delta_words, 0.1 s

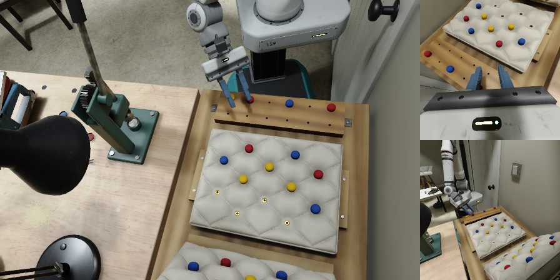R -34 675 439, 30 66 -69, -92 0 -40, 34. Camera 738, -15 89 43, 99 16 0

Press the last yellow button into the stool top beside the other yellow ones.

R left 21 down 11 away 36 tipaway 0
